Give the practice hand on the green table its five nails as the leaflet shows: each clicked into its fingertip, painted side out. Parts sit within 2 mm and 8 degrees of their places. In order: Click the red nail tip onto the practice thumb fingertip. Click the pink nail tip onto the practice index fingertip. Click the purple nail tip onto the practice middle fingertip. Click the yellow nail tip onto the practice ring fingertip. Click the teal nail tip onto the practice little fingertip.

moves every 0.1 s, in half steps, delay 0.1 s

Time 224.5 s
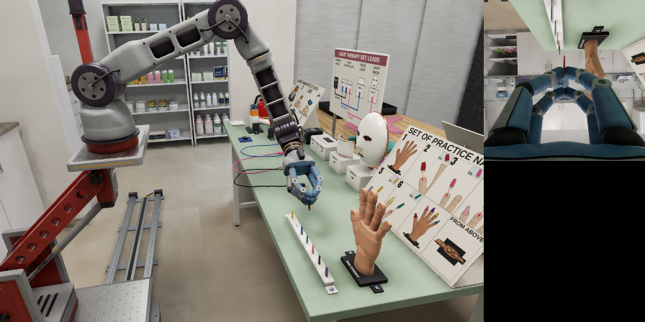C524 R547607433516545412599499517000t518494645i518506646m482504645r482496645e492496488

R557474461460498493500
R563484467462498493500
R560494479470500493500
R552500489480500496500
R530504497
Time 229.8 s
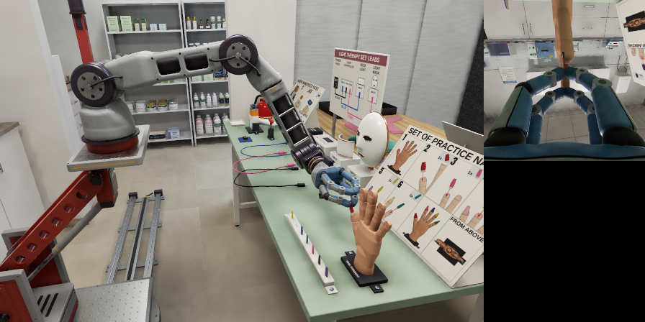C524 R569602422528509404596500528000t518494645i518506646m482504645r482496645e499519483

R500516486
R502518484
hold
hold
R502508486
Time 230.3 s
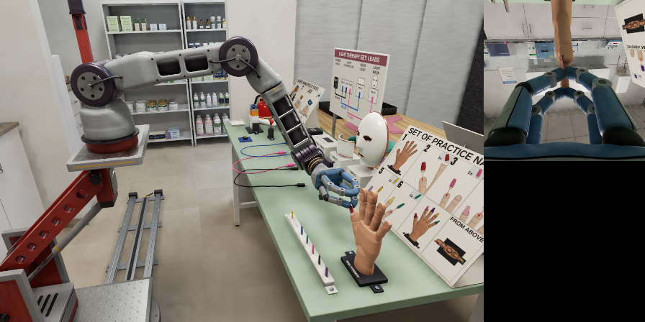C524 R569604422528509404596500528000t517495644i518506645m482504645r482496645e499520483

R500504490
R500504490
hold
hold
R498500496
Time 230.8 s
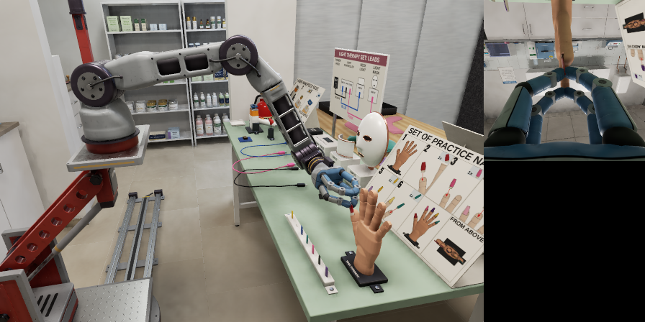C524 R569603422528509404596500528000t517495644i518506646m482504645r482496645e499519483

R498494502498498500500
R498492504
R498494506
hold
R500498502
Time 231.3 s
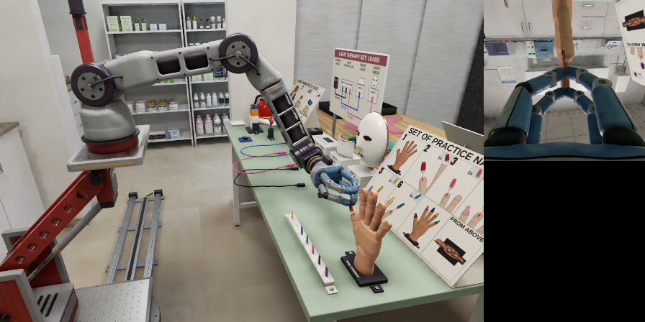C524 R568602422529508405596500529000t518495644i518506646m482504645r482496645e499518484

hold
hold
R500500498508498500500
R500500498512498500500
R500500498
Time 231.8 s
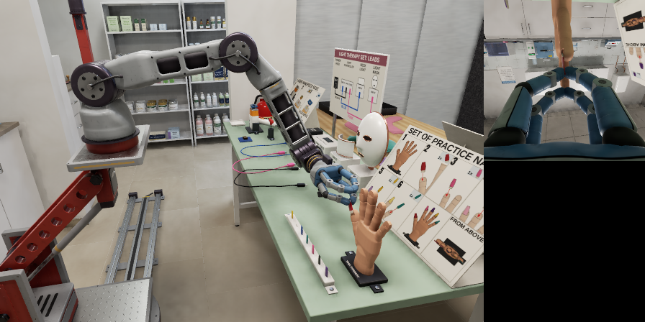C524 R568602423529510405596499529000t518495644i518506646m482504645r482496645e498516484

R500504498504500500500
R500504496
R502504496
R502508496
R500506496
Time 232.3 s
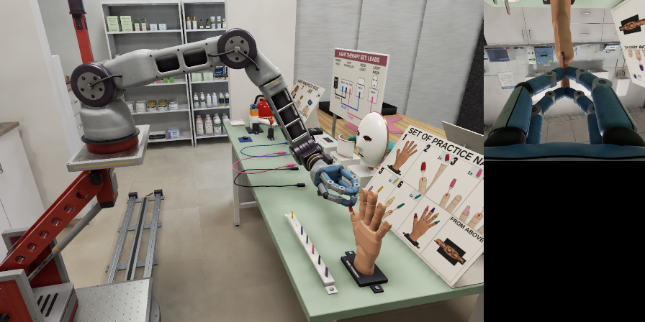C524 R568602422530514406596498530000t518495644i518506646m482504645r482496645e498515483

hold
hold
R500500500
R500496502
hold
R500498500
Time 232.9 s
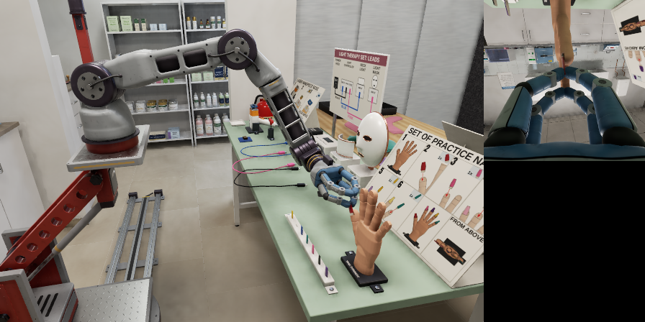C524 R568603422530514406595498530000t518495644i518506646m482504645r482496645e498515483

R500500498
R500502496
R502504496
R502506496
Ri501456464
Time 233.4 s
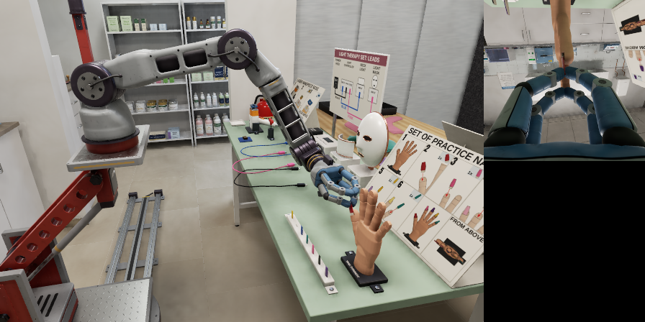C524 R569603421530514406595498530000t518495644i518506646m482504645r482496645e498515483

Ri501456464
Ri501456464
Ri501456464
Ri501456464
R500506494i501456464
R500510492i502456464
R500514490i502456464
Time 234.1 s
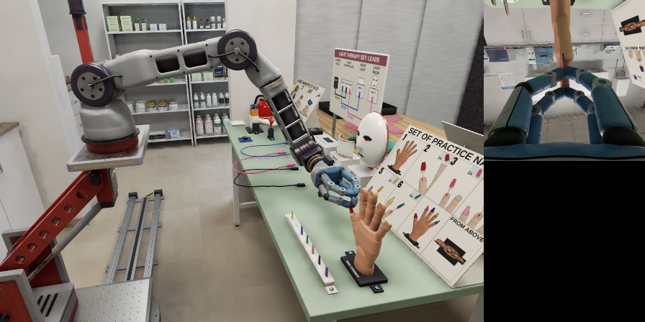C524 R569603421530514406595498530000t518495644i518506646m482504645r482496645e498515482

R500516488i502456464
Ri502456464
R500508492
R500504496
R500498500
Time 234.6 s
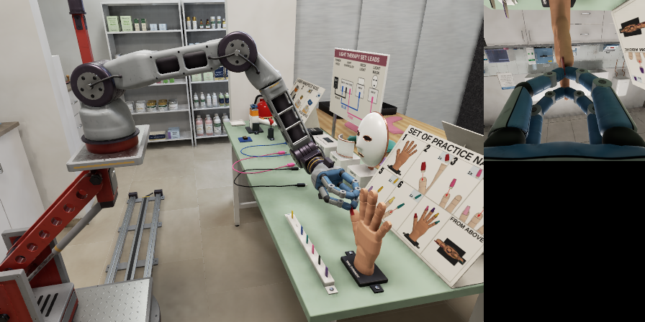C524 R569604421530514406595498530000t518495644i518506646m482504645r482496645e498517482

hold
hold
hold
Rt500523486i500464475m500466476r500534476
Rt500508496i500486494m500487494r500513494
Rt500499500i500500501m500500501r500500501
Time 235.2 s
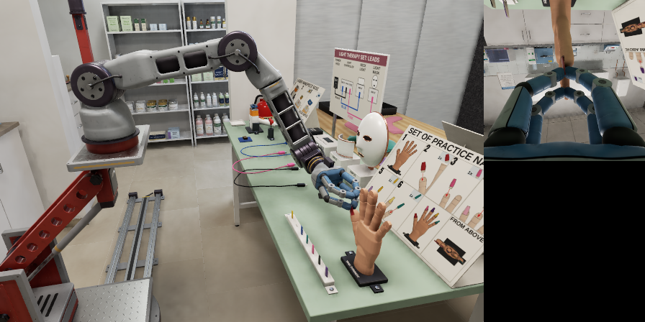C524 R569604420530514406595498530000t518495644i518506646m482504645r482496645e498516482

Ri500501500m500501500r500499500
Rt500500499
Rt500500499i500500499m500500499r500500499
R500500500t500498499i500502499m500502499r500498499
Rt500493501i500508500m500507500r500493500
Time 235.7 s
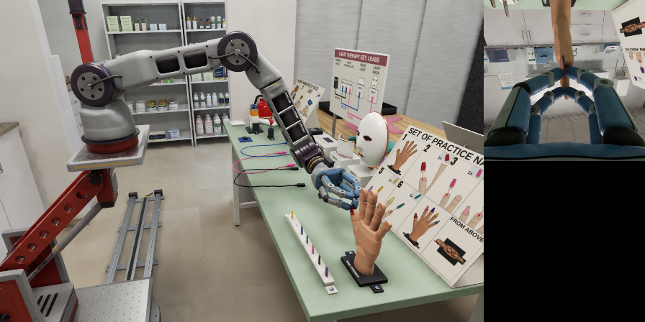C524 R569604420530514406595498530001t518491645i518509646m482507646r482493646e498516482

Rt501491501i500509499m500507500r500493500
Rt501494502i500506501m500506501r500494501
R500498502t501498501
R498490508i500500501m500502501r500498501
R494480514
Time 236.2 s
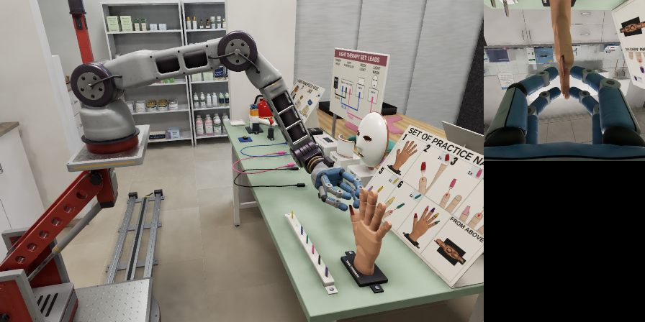C524 R569604421530514406595498530017t519484646i518517647m482514646r482486646e498516482

R482474516504500500500m500501500r500499500
R466472513510502502500
R450476501518504504500
R440488487528506509500
R438502475532508509500
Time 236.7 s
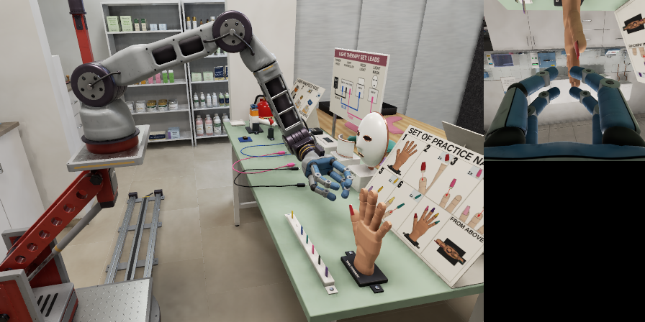C524 R560598423528524407596497528016t519484646i518516647m482515647r482485647e495504484

R443512471534508509500
R449526467534508509500
R459536465534506509500
R473552469534506511500
R485560474532506511500
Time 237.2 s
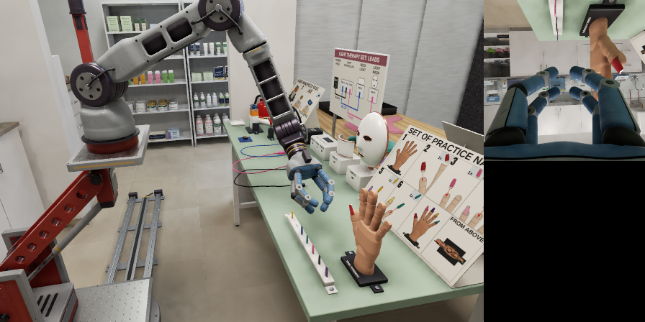C524 R546605415520553417598497522016t519484646i518516647m482515647r482485647e489490475

R496568480526506509500
R500572486520506504500
R502566494512502502500
R502554498
R502542500
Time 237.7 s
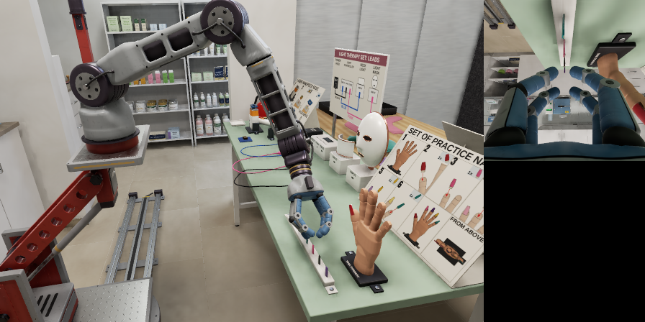C524 R545623411513568428598499517016t519484646i518516647m482515647r482485647e491497467

R500530500
R500518500
R500514500
hold
hold
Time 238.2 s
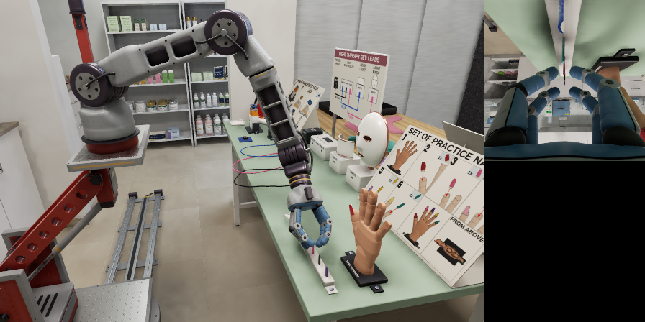C524 R546630411513568428598499518016t519484646i518516647m482515647r482485647e493504466

hold
R500500498
R500498498
R500498498
hold
hold
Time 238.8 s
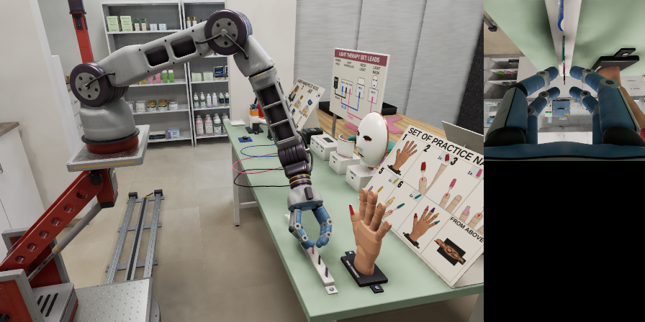C524 R546629411513568428598499518016t519484646i518516647m482515647r482485647e493504466

Rt500503500i500496500m500496500r500504500
Rt500504500i500494500m500495500r500505500
Rt500504500m500495500r500505500
Rt500504501i500494500m500495500r500505500
Rt500504501i500494500m500495500r500505500
Rt500505500i500494500m500495500r500505500
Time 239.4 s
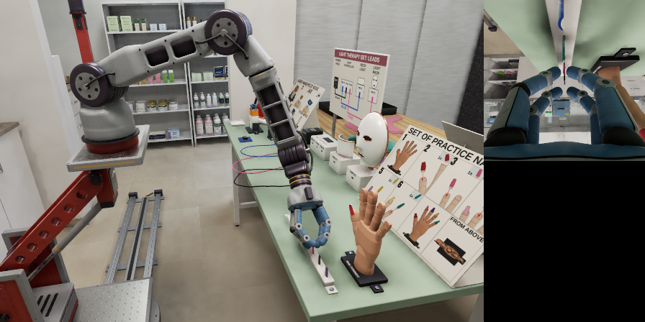C524 R546629411513568428598499518007t519488646i518511647m482511647r482489647e493504466

Rt500506500m500495500r500505500
Rt500508496i500489494m500490495r500510495
Rt500520489i500471482m500473483r500527483
Rt500530479i500458466m500460468r500540468
R500494500t500532477i500456462m500458464r500542464
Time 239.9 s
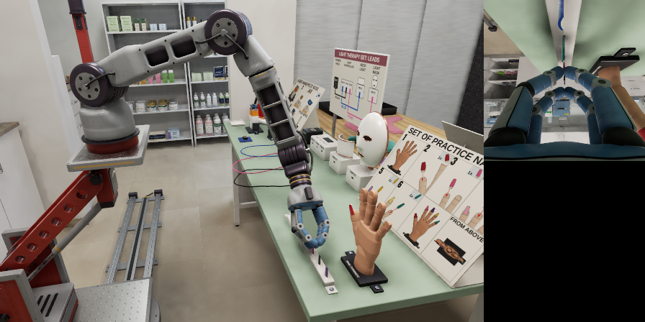C524 R546629411513568428598499518000t519493647i518506647m482505646r482495646e493504466

R500484500i500455463m500458465r500542465
R500466500
R502446500t499531479
R504426500496500500500
R508410498492502498500
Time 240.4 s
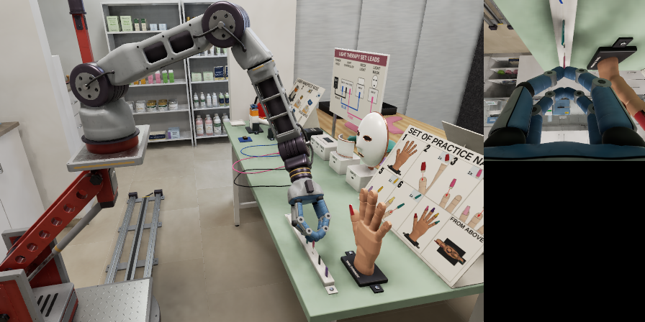C524 R546624411514568428598499518000t519494646i518506646m482504645r482496645e491498466

R512402500488502498500
R520398498486500498500
R528402501486500498500
R534404499486500498500
R548414499486500498500
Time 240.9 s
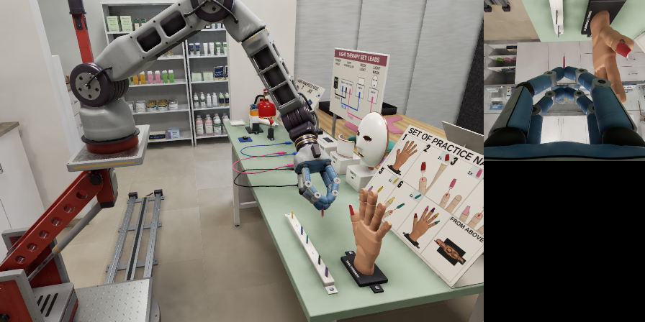C524 R550596411515560421598499517000t518494646i518506646m482504645r482496645e485483470

R562424499486500498500
R568450503488500500500
R564476507490500500500
R546496505
R522500502
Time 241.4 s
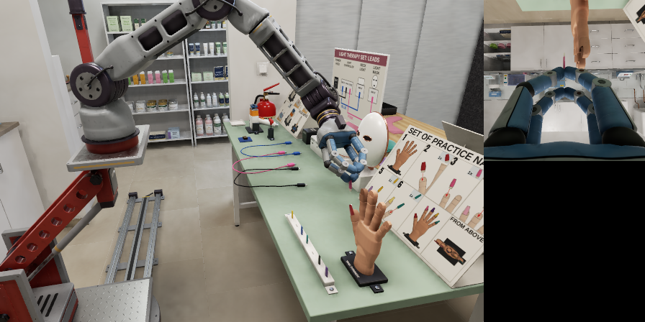C524 R564580411515552416598499517000t518494646i518506646m482504645r482496645e486485474

hold
hold
hold
R506502500500500498500
R514504500
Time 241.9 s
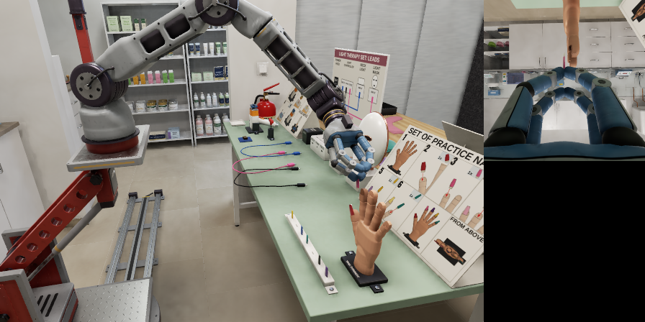C524 R568579411515550415598499517000t518494646i518506646m482504645r482496645e487487474

R514506500500500498500
R508506500
R504506500
R502510498
R500512498t500530479i499455462
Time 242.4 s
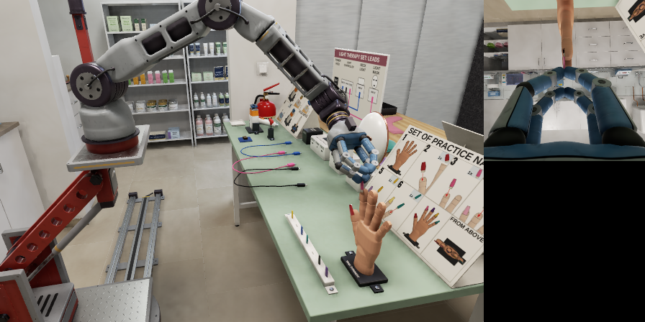C524 R571581411516550415598498517000t518494646i518506646m482504645r482496645e489489474

R500512498
R500512498
R500516496
R500518494
R500518494
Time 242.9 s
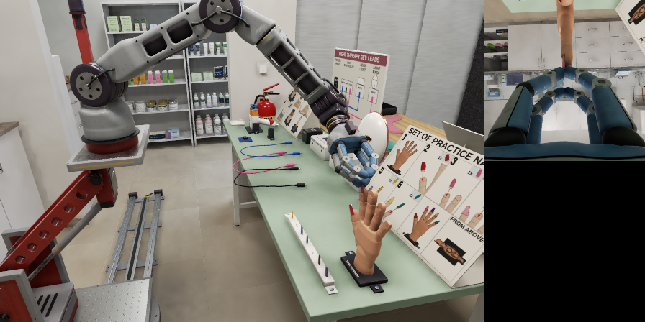C524 R571583411516550415598498517000t518494646i518506646m482504645r482496645e489491474

R500512496
hold
R500504498
R500498500
hold
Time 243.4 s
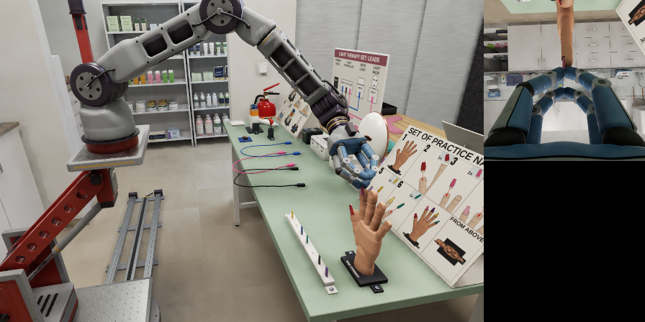C524 R571584411516550415598498517000t518494645i518506646m482504645r482496645e490492474

hold
Rt500524486i499463474m500466476r500534476
Rt500508496i500486493m500487494r500513494
Rt500499500i500499500m500500501r500500501
Ri500501500m500501500r500499500
Rt500500499
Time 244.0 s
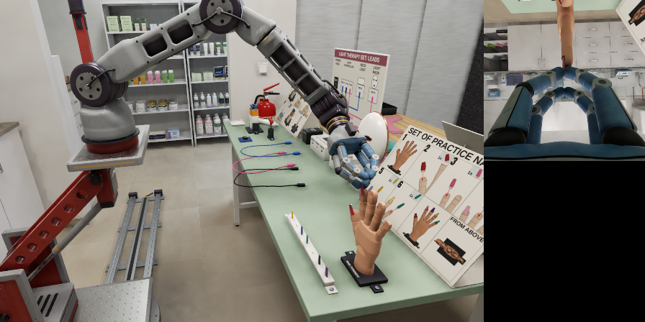C524 R571584411516550415598498517000t518493646i518507647m482506646r482494646e490491474

Ri500500499m500500499r500500499
Rt500498499i500502499m500502499r500498499
Rt500493500i500508500m500506500r500494500
Rt500491501i500509500m500507501r500493501
Rt500494501i500506500m500507501r500493501
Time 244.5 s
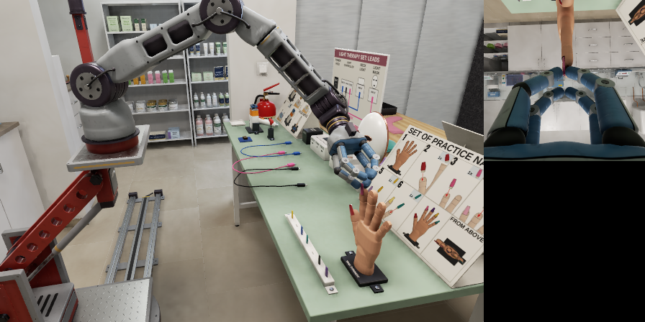C524 R571584411516550415598498517005t518489645i518510646m482509646r482491646e490491474

Rt500498500i500502500
Rt500501500
R500496500
R500486502
R496476504
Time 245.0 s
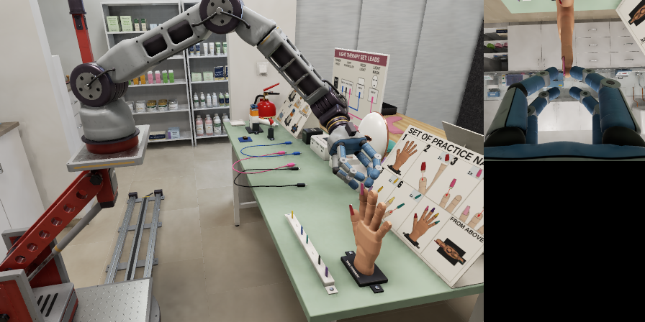C524 R571584411516550415598498517016t518484646i518516646m482516647r482484647e489491474

R478472502
R456476493502500502500
R438498477508500502500
R431528461512500502500
R435552453514500502500
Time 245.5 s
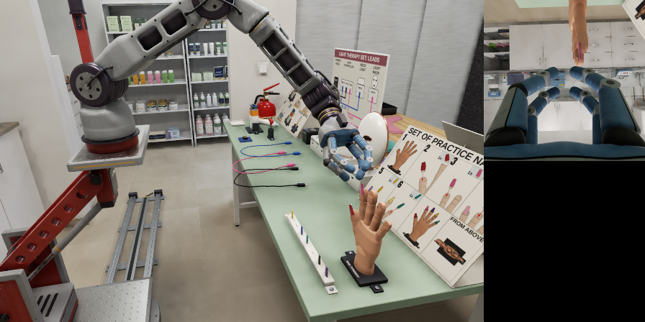C524 R565578410516551415598498518016t518485646i518516646m482516647r482484647e484482472

R449566451514500502500
R461578453514502504500
R471586455514502504500
R483590462514500502500
R491592466512500502500
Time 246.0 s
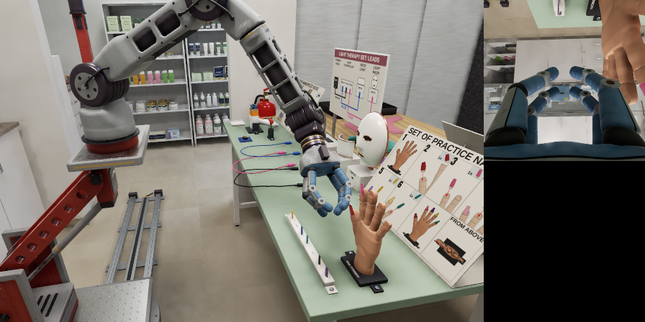C524 R550597397514562423599499517016t518485646i518516646m482516647r482484647e484485461

R499594474510500502500
R500592482
R502576492502498500500
R502560498
R502542498
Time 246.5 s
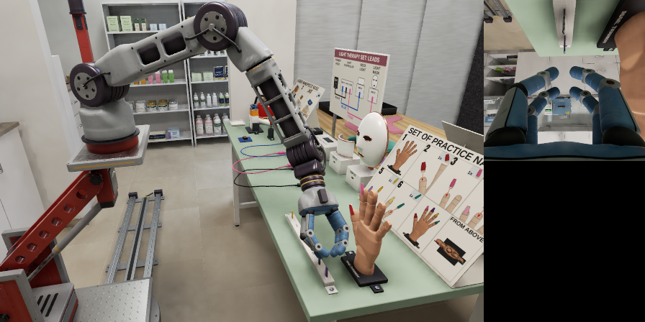C524 R549621391513568428599499517016t518485646i518516646m482516647r482484647e489502454

R502530500
R500520500
R500512500
R500506500
hold
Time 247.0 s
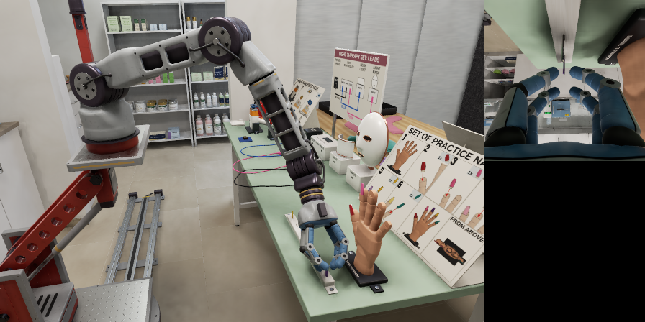C524 R549629390513568428598499517016t518485646i518516646m482516647r482484647e491508453

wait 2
Rt500502500i500497500m500496500r500504500
Rt500504500i500496500m500495500r500505500
Ri500496500m500495500r500505500
Rt500504500i500495500m500495500r500505500
Rt500504500i500495500m500495500r500505500
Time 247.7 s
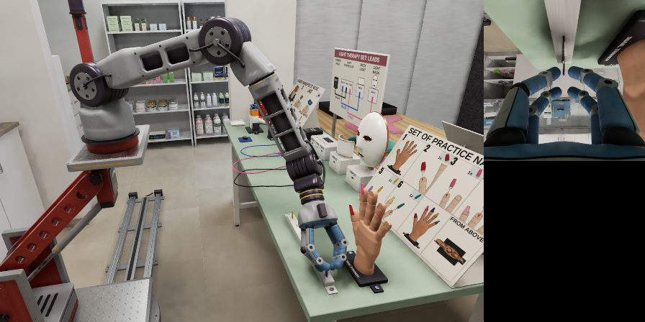C524 R549629391513568428598499518009t518488646i518513646m482512647r482488647e491508453

Rt500504500i500495500m500495500r500505500
Rt500504500i500495500m500495500r500505500
Rt500504500i500495500
Rt500511494i500483491m500482490r500518490
Rt500523486i500466477m500466476r500534476
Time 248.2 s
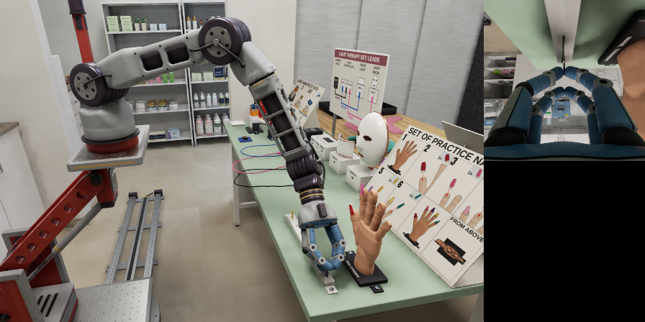C524 R549629391513568428598499518000t518492647i518508647m482507648r482493648e491508453

Rt500531477i500456463m500456462r500544462
Rm500458464r500542464
R500494500t500530479m500457464r500543464
R500484500
R500466500t500529480
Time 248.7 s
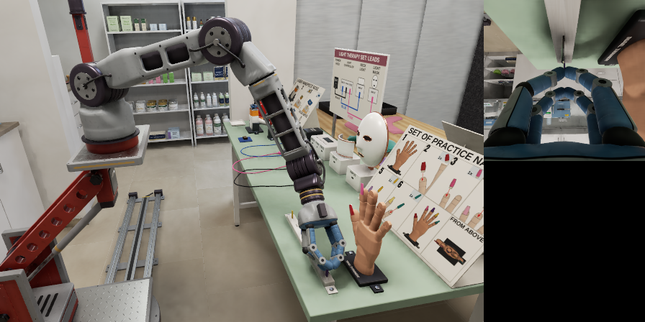C524 R549629391513568428598499517000t518495645i518506646m482504646r482496646e491508453

R500442500
R504420502
R508404506
R512394510
R514392512
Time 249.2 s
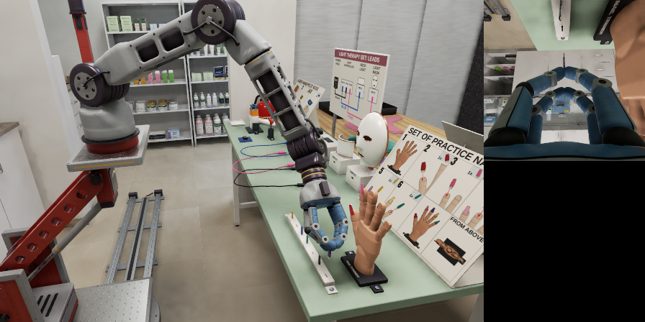C524 R550612391514568428598499518000t519495645i518506646m482504646r482496646e487495455

R522396514498502500500
R530398519
R544404523
R558414523
R566442523
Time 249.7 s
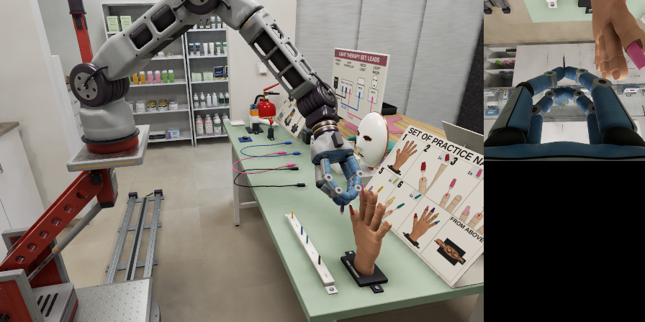C524 R557584396513567427599499517000t519495645i518506646m482504646r482496646e480480461

R564470519498500500500
R546492511
R522500504
hold
R500502500
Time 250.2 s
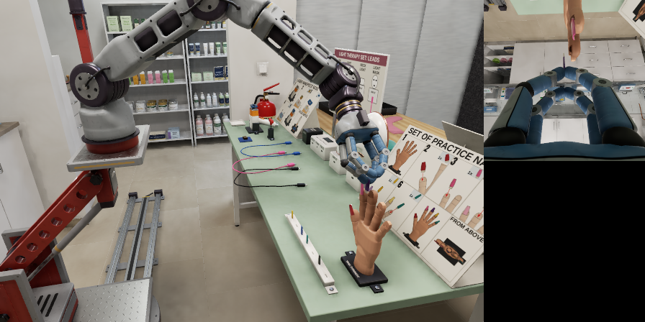C524 R570576400513567427599499517000t519495645i518506646m482504646r482496646e484484465

hold
R504502500500500498500
R510502502500500496500
R514504502
R512506502
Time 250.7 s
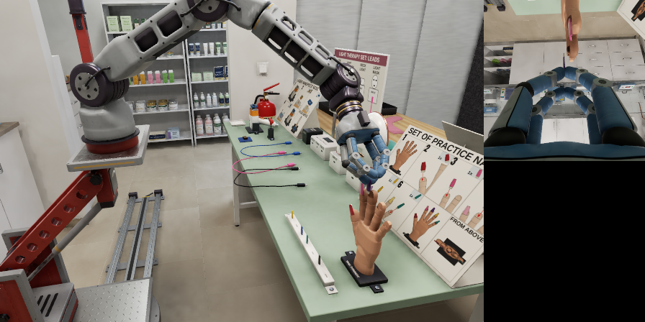C524 R571576400514567427599498517000t519495645i518506646m482504646r482496646e484484465

R506508500
R502508500
R500510500i500456463
R500512500
R500512500
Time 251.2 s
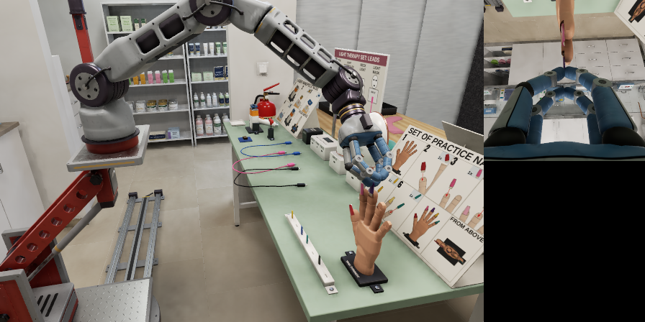C524 R573578400514567427599497517000t519495645i518506646m482504646r482496646e486487465

R500514500
R500518498
R500520498
R498520498
hold
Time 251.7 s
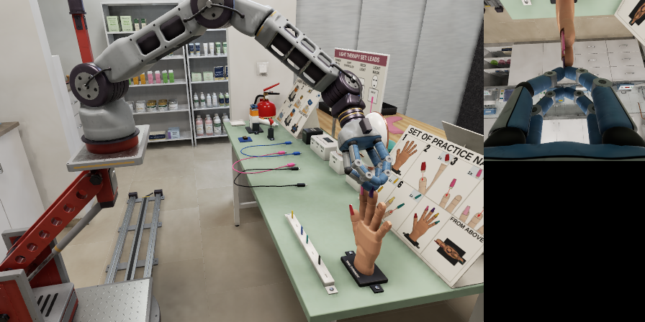C524 R573581400514567427599497517000t518495645i518506646m482504646r482496646e486488465

R498510500
R498502500
R500498498
R500500498500500500500
hold
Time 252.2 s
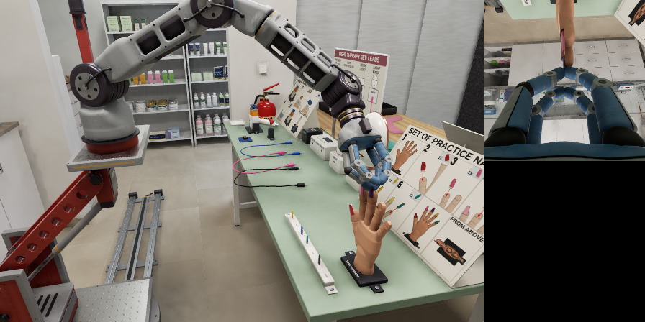C524 R573580400514567427599497517000t518495645i518506646m482504646r482496646e486488465

hold
Rt500515492i500474485m500475485r500525485
Rt499500500i500499500m500499500r500501500
Rt500499500i500501500m500501500r500499500
hold
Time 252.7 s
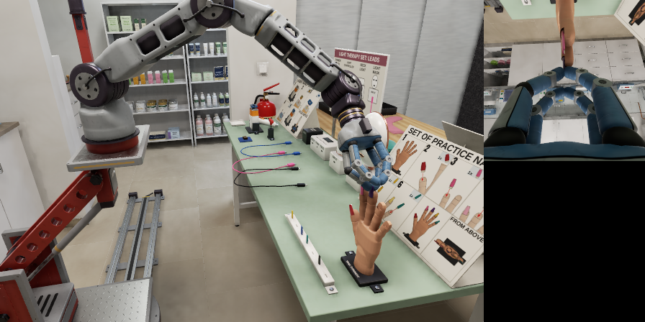C524 R573580400515567427599497517000t518494645i518506646m482505646r482495646e486488465

Rt501500499i500500499m500500499r500500499
Rt500499499i500500499
Rt500495500i500504500m500504500r500496500
Rt500491501i500508500m500508500r500492500
hold
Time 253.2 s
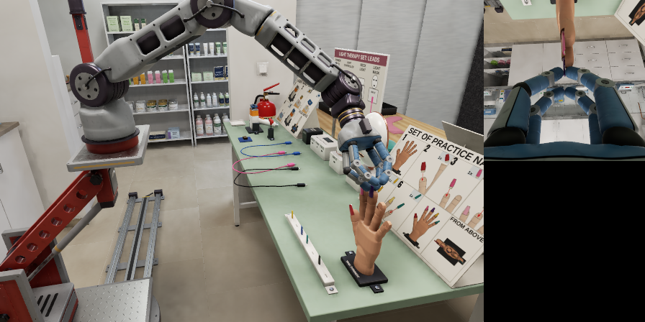C524 R573581400514567427599497517003t518491645i518510646m482508646r482492646e486488464

Rt500496501
Rt500500501i500501501
Rm500502500
R500492500i500499500r500499500
R500480500
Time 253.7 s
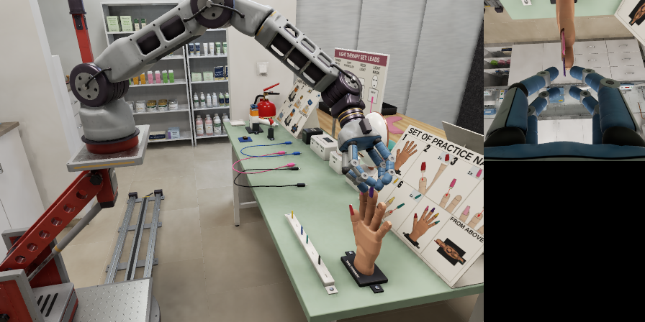C524 R573581400514567427599497517016t518484647i518516647m482515646r482485646e486488464

R488472504
R468470509
R445482525
R431506545
R431528561502500502500
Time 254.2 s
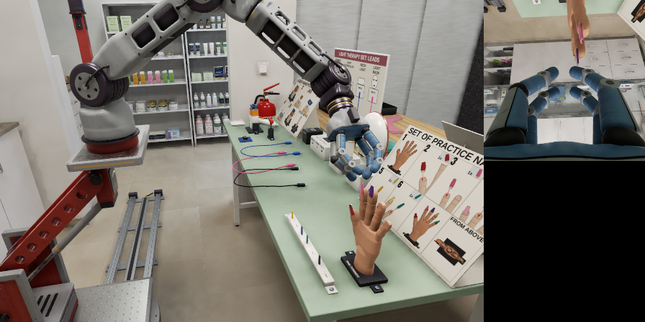C524 R564575404515567427598497517015t518485647i518515646m482516646r482484646e481479466

R437540569
R443546571
R448550575
R454554575
R460558575502500502500
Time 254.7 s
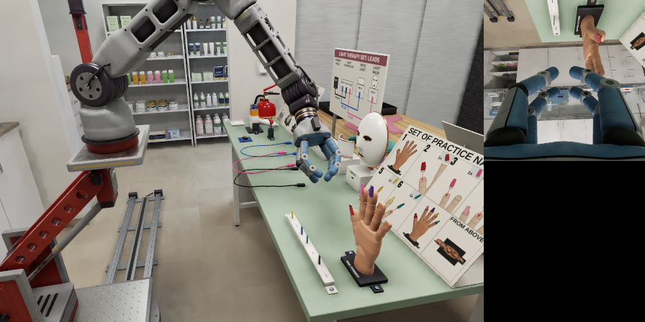C524 R549587423515567427598497517015t518485647i518515646m482516646r482484646e478473475

R465562573
R469564573500500502500
R473568571500500502500
R477574570502500502500
R483580560
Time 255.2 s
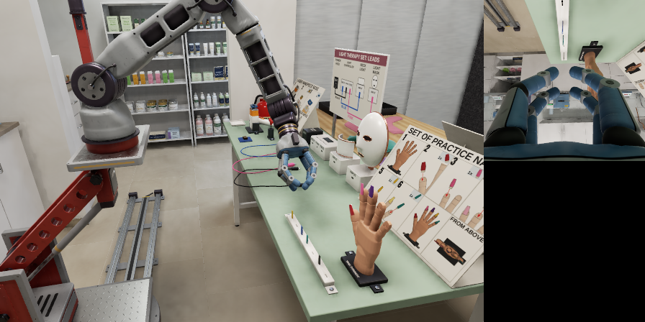C524 R540604443514568428598498518015t518485647i518515646m482516646r482484646e483479486

R489586550
R495580536
R500568520
R500552506
R500538502
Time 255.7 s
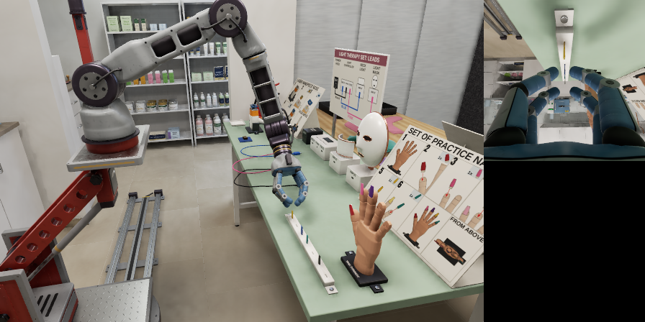C524 R538623453514568428598499517015t518485647i518515646m482516646r482484646e491494495

R500524500
R502516500
R500510500
hold
hold
